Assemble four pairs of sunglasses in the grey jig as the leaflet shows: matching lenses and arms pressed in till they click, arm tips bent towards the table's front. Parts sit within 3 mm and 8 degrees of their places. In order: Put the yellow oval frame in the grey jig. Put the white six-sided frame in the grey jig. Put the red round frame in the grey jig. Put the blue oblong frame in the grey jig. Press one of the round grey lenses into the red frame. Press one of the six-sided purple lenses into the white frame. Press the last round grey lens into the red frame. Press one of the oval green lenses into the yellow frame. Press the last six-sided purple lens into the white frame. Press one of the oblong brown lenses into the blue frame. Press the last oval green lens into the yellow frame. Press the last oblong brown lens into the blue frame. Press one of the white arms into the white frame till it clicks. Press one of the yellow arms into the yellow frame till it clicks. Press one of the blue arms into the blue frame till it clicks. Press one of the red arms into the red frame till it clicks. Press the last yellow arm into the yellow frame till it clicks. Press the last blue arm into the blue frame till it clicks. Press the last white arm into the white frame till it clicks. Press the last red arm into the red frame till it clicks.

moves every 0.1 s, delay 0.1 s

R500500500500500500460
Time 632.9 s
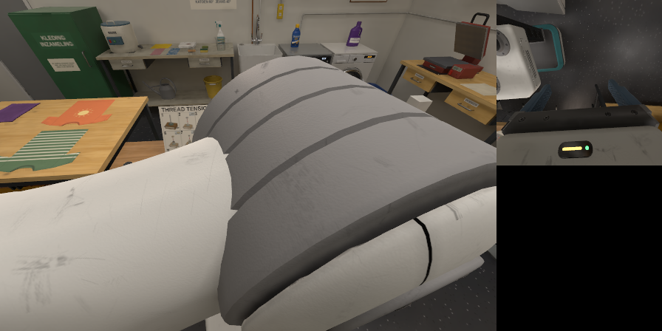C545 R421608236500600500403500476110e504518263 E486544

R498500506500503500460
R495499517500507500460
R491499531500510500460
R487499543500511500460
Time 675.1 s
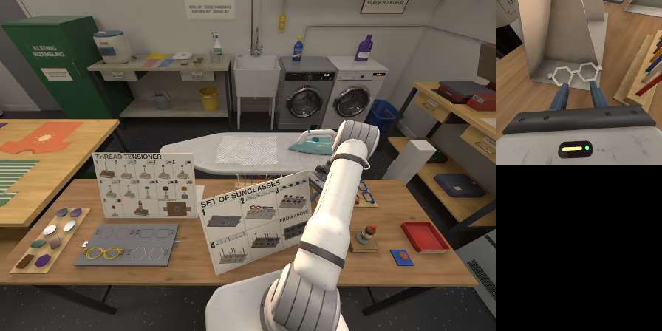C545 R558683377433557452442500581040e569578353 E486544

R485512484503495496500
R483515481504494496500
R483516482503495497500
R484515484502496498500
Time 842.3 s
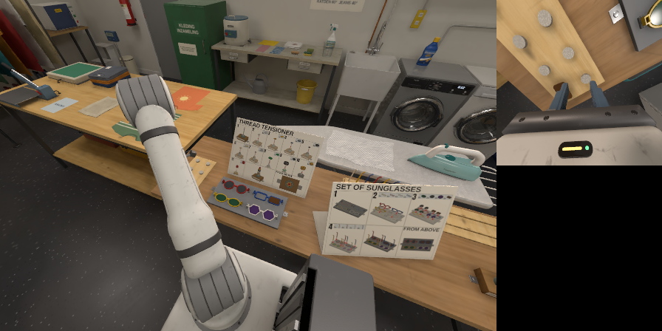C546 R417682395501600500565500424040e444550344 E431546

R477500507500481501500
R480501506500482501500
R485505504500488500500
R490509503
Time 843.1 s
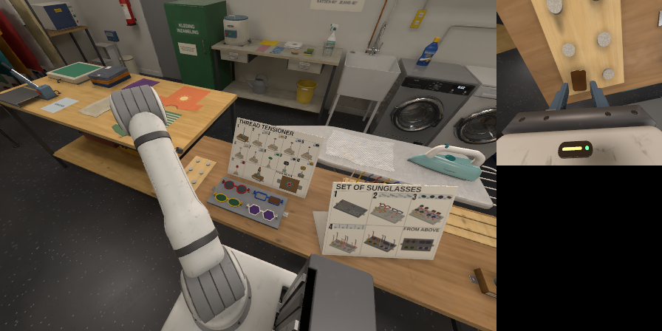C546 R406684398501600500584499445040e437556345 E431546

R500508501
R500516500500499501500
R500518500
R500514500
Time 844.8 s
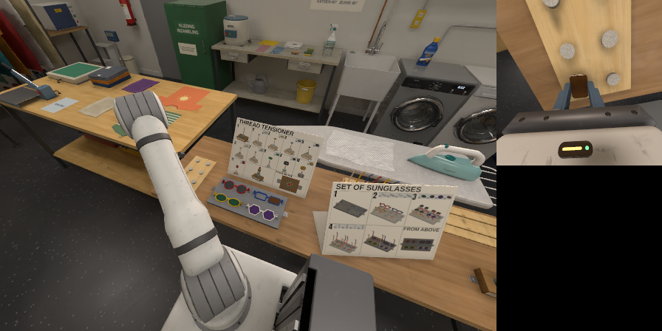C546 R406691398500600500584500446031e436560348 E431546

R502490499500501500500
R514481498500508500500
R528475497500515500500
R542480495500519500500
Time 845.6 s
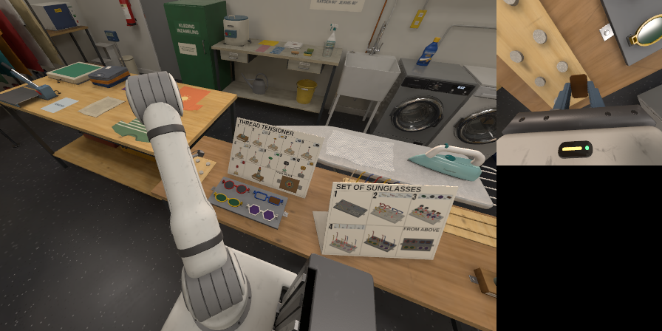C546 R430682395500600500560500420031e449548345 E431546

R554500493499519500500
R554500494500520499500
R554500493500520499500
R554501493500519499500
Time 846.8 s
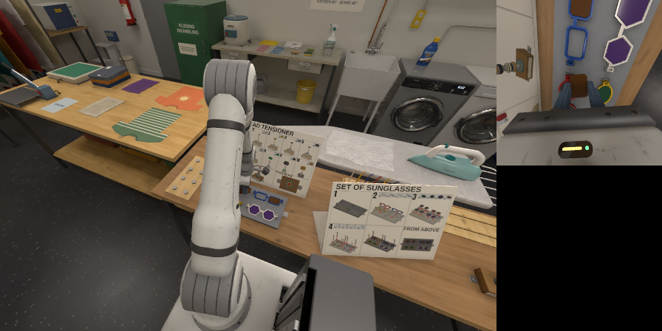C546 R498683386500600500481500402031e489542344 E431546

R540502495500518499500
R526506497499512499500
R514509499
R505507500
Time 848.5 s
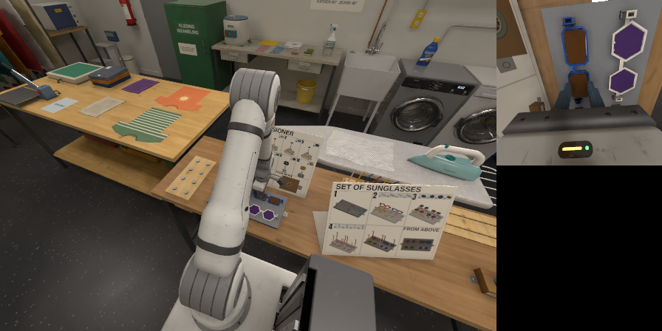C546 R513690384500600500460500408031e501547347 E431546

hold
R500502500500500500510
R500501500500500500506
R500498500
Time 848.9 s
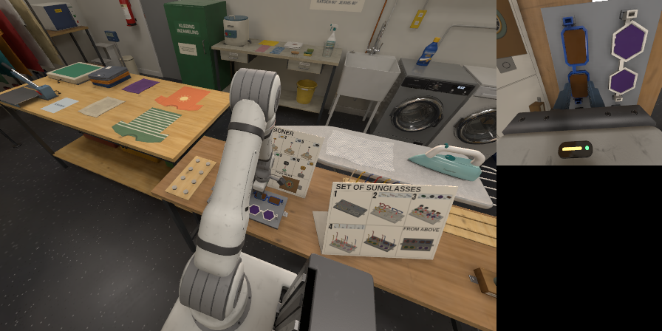C546 R513690384499600500460500408034e501547347 E431546

R500494500
hold
hold
hold
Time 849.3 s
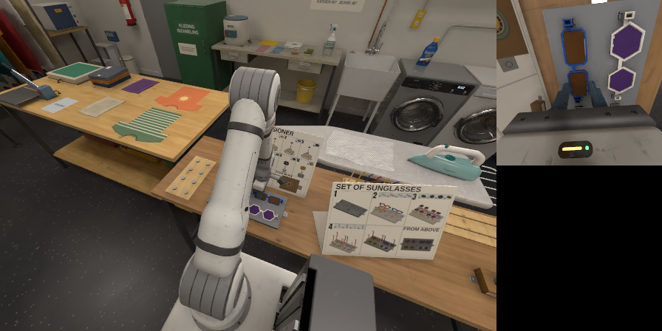C546 R513689383500600500460500408037e501546346 E431546

hold
hold
R501499500500500500476
hold
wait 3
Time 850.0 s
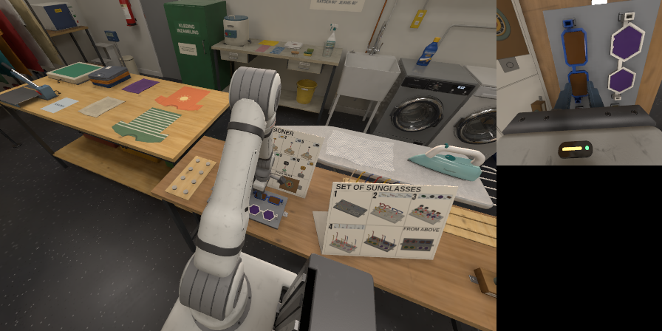C546 R513689384500600500460500408024e501546346 E431546

hold
R499502500
R499504500
R500507500
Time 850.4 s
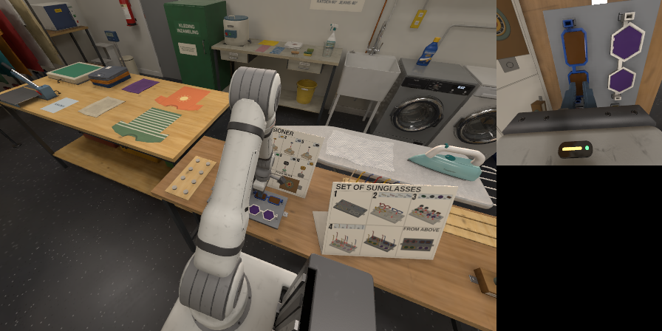C546 R513689384500600500460500408013e501546346 E431546

R500508500
R500509499
R500512499
R500513499
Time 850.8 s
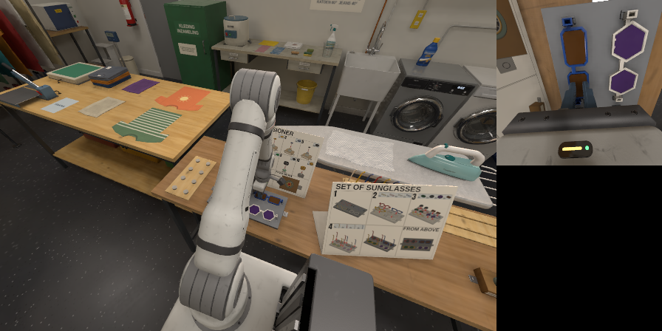C546 R513691384500600501460500408013e502548347 E431546

hold
hold
R500501499499500500503
R498488500
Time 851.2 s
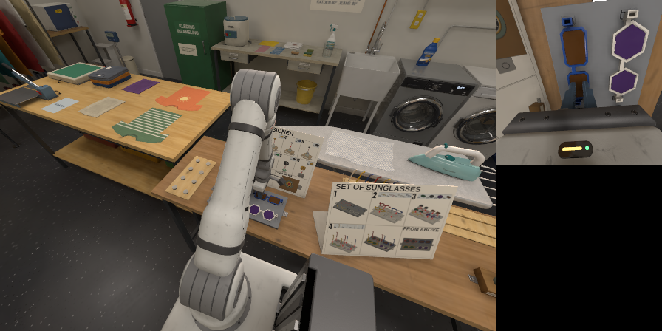C546 R513691384500600500460500408013e502548348 E431546

R485473502500502499500
R469461503501504499500
R458460505500504500500
R455463506500504501500
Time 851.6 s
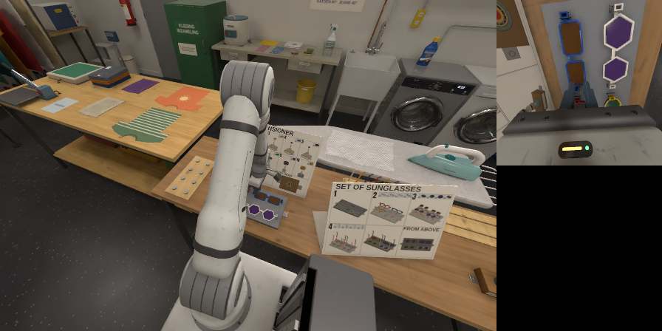C546 R507681384500600500458501409016e495541342 E431546

R454465506500504501500
R453465506500504500500
R453465507500504500500
R453465507500504501500
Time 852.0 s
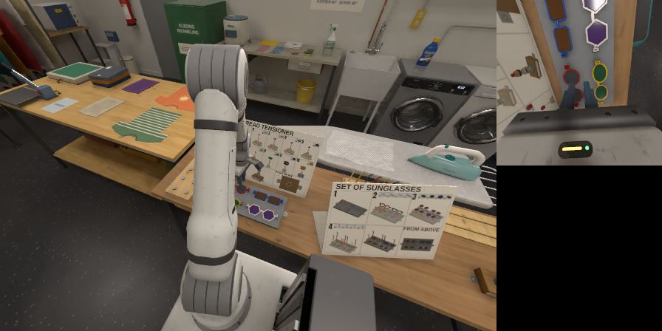C546 R488666387500600500453501412016e483532333 E431546

R454465506499504501500
R453465506499504500500
R453465506500504500500
R453465506500504501500
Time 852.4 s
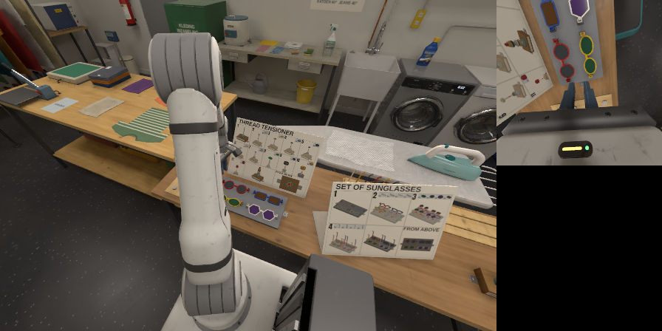C546 R468652389501600500448500415016e474527324 E431546

R454465506500504501500
R454466506500504501500
R453466506500504500500
R454466506499504500500
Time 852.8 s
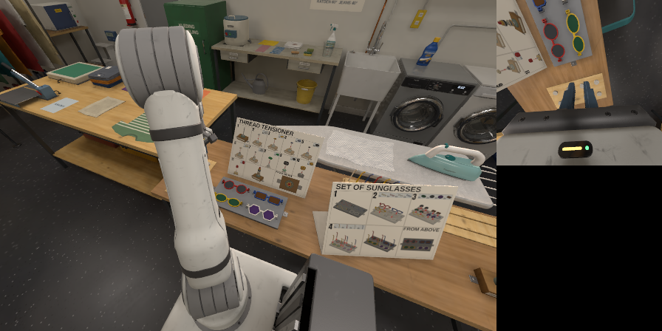C546 R449637392500600501443501418016e468525318 E431546

R458469506500504501500
R464473505500504501500
R473479503
R481486502500502500500
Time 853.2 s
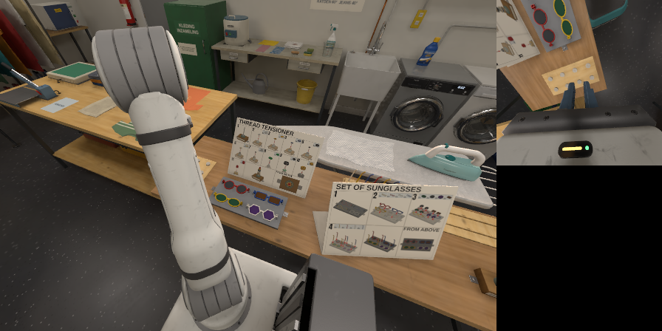C546 R432624394500600500438500422016e463525316 E431546

R490493502
hold
R500500500
hold
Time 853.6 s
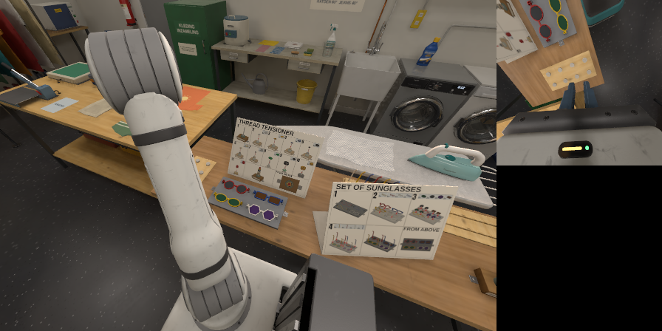C546 R426620395500600500436501423016e461525316 E431546

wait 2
B498500500
B493500500
B484500499
B476500498
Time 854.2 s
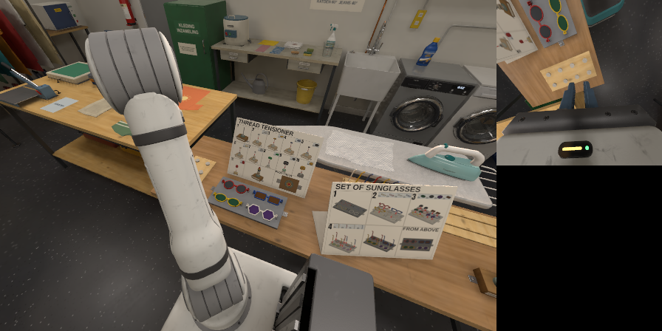C546 R427620395500600500436501423016e461525316 E431546

B468500497
B461500496
B455500495
B450501494
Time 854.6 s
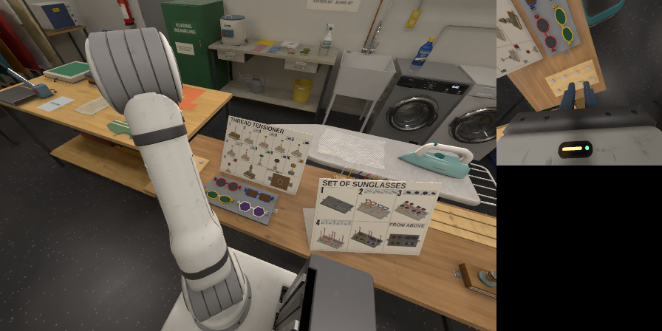C546 R427620395500600500436501423016e461525316 E431546

B445501492
B443501493
B442500493
B442500493
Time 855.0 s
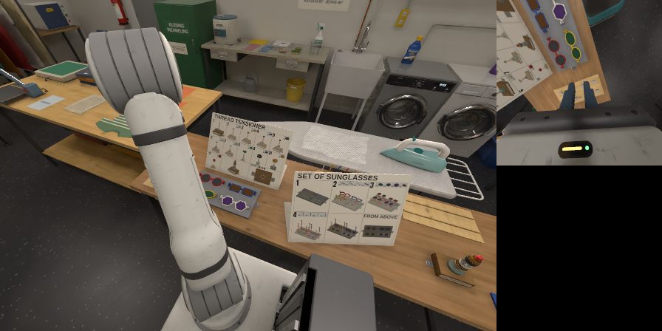C546 R426620395500600500436500423016e461525316 E431546

B443501492
B446501492
B451501493
B457501494
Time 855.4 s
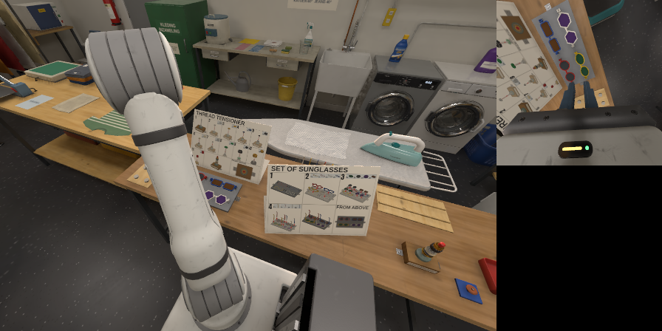C546 R426620395500600500436500423016e460525317 E431546

B463501495
B470501497
B479501498
B488501499
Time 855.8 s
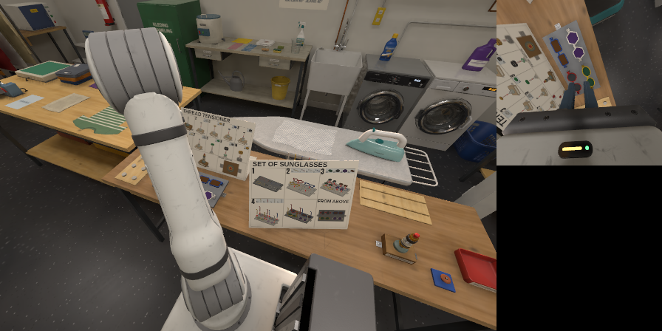C546 R426620395500600500436500423016e460525317 E431546

B495501498
B499501493
B500501483
B500501471
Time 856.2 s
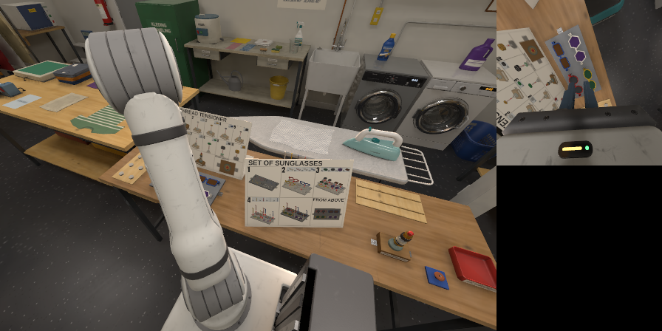C546 R426620395500600500436500423016e461525316 E431546

R501500500 B500501458
R501500501 B501501445
B501500433
R501500501 B500500422
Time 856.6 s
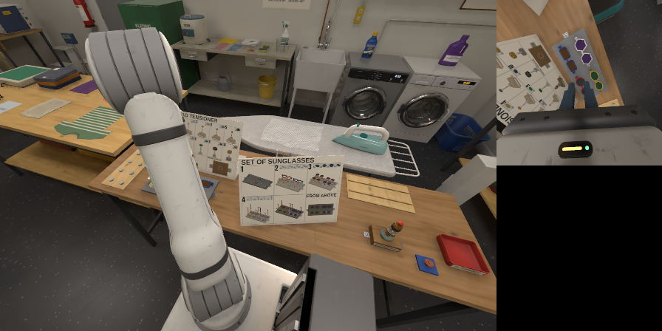C546 R427620395500600500436501423016e461525317 E431546

B501499411
B502498401
R500501502 B502497391
B501498386
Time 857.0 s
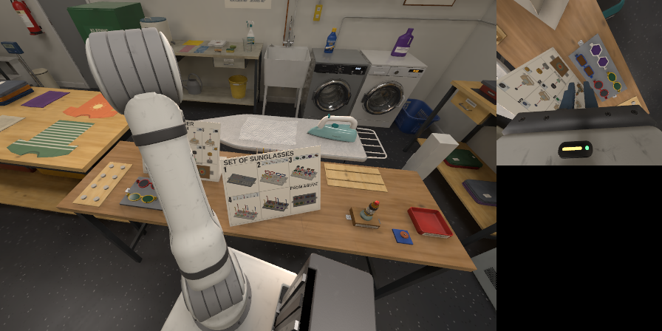C546 R427620395500600501436501423016e461525317 E431546

B501496382
B501493384
B500493384
B498495382
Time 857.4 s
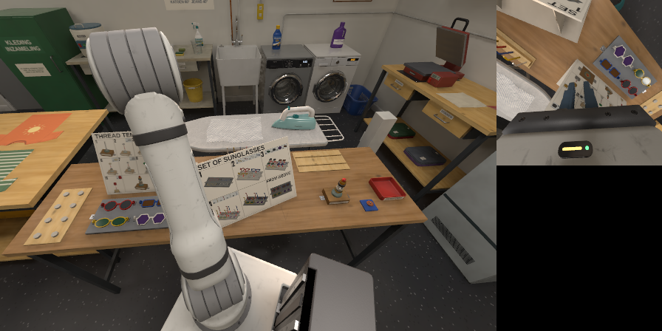C546 R427620395500600501436501423016e461525317 E431546

B500490387
B503485401
B501489410
B502490411
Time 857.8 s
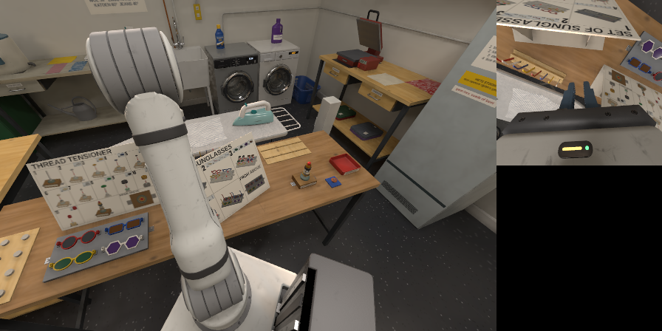C547 R427621395500600500436500423016e461525315 E431546

B505485426
R496504506499500500500 B504485441
B502489452
B501488459
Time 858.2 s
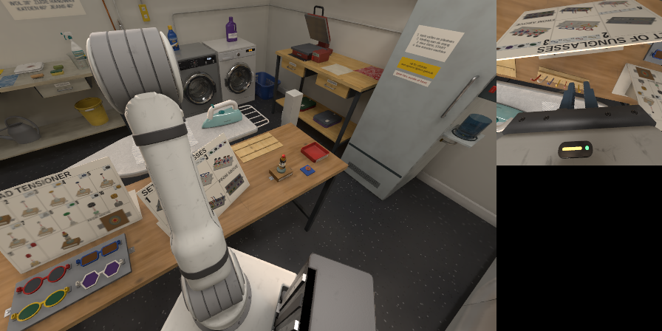C547 R427621394500600499436500423016e462525314 E431546

B500485472
R498504504 B499485479
hold
R499498496
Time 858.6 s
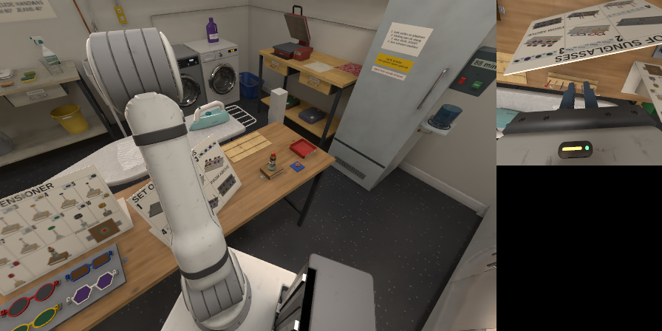C546 R427621395500600500436500423016e461525316 E431546

hold
hold
hold
hold
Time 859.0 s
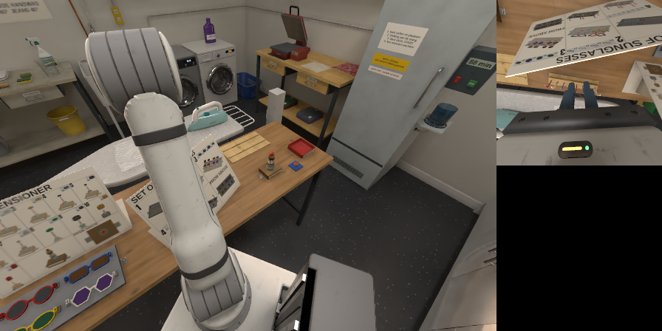C546 R426620394500600500436500423016e461525316 E431546

R501500501
hold
hold
B500500500 E501500
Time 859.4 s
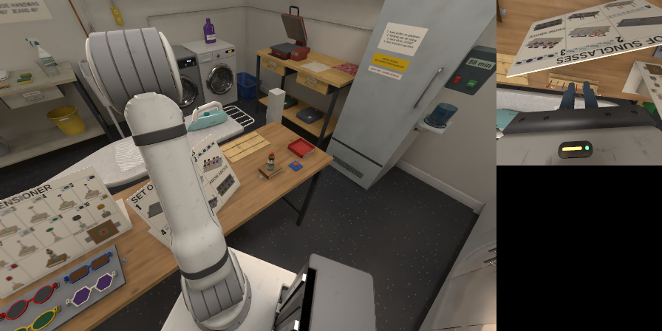C546 R426620395500600500436500423016e461525317 E431546

E515499
E542498
E577497
E609496
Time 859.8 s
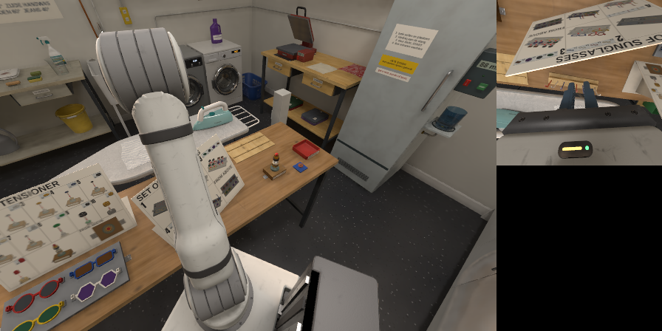C546 R435620398500600500433500426016e466525318 E434546

E632496
E641495
E635495
E615496
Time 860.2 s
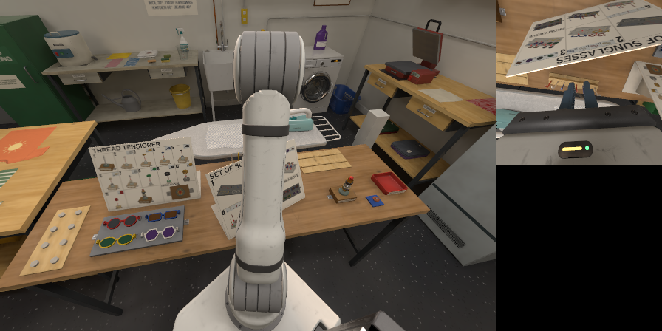C545 R523620407500600500406500467016e512525322 E462545

E582497
hold
hold
hold
